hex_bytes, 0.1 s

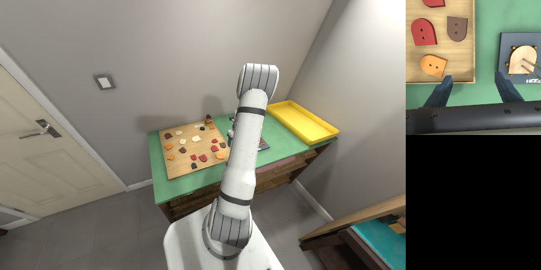R 210 674 598, 0 100 1, 91 -1 42, 70. Base. Head -25 45. Camera 1578, 0 71 71, 100 0 0

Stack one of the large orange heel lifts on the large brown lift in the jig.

7E272987A7F57FE9735DC800800800800800
